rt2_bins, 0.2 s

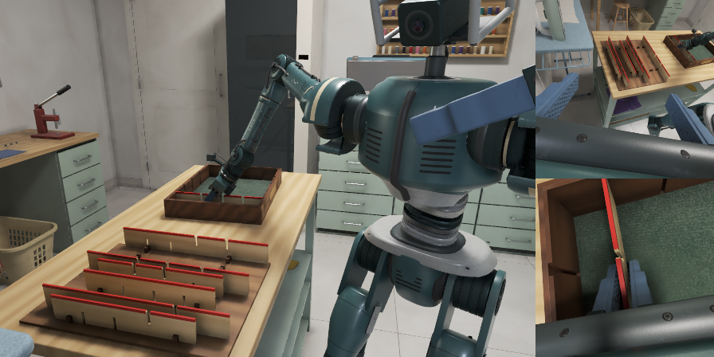R 96 -685 32, 34 -52 -78, -84 -55 0, 13. L 504 204 473, 6 -89 -46, -100 -7 0, 110. Base. Camera 837 310 523, -69 -65 -31, -69 72 0

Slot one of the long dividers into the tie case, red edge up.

0 128 128 131 128 128 128 212 128 128 128 128 128 128 0 128 128 128
